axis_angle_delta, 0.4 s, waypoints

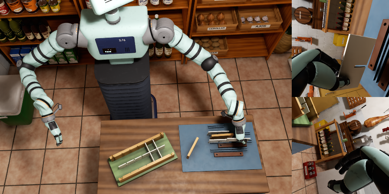R 475 -319 203, 39 -16 -91, 79 56 24, 24, tips 13 21 105, 18 57 105, 3 57 105. L 494 620 147, 6 52 -86, -98 17 4, 0, tips 13 -33 105, 18 -46 105, 3 -45 106. Base. Camera 910 164 1487, -45 -2 -89, 4 100 -4

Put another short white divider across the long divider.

right position: 0.0 0.0 0.0; gripper: 2.4; thumb: 0.0 0.0 0.0; index: 0.0 0.0 0.0
left position: 4.0 -14.3 1.6; rotation: 0.03 0.20 -0.98 18.2; thumb: 0.1 -0.9 -0.3; index: -0.1 0.5 -0.2; middle: 0.0 0.4 -0.2
base: 0.0 0.0 0.0
